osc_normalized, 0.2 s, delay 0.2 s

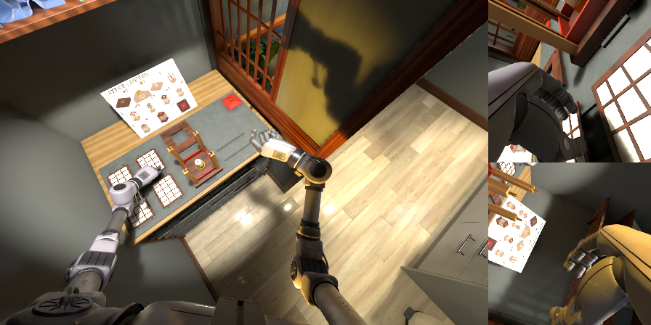R 540 -20 424, 91 35 -22, -34 93 11, 50, tips 15 14 124, 23 79 125, 5 79 125, -11 40 66, -27 38 60. L 421 525 61, 31 29 -91, -82 57 -9, 32, tips 15 -23 124, 23 -70 125, 5 -70 125, -11 -40 66, -27 -38 59. Base. Camera 215 7 949, 36 5 -93, 13 -99 0

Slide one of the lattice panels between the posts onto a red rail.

[0.000, 0.000, 0.000, 0.000, 0.000, 0.000, -0.04, 0.000, 0.000, 0.000, 0.000, 0.000, 0.000, 0.000, 0.000, 0.000, 0.000, 0.000, 0.000, 0.000, 0.000, 0.000, 0.000, 0.000, -0.014, 0.000, 0.000, 0.000, 0.34, 0.000, 0.000, 0.000, 0.000, 0.000, 0.000, 0.000, 0.000, 0.000, 0.000, 0.000, 0.000, 0.000, 0.000, 0.000, 0.000, 0.000, 0.000]
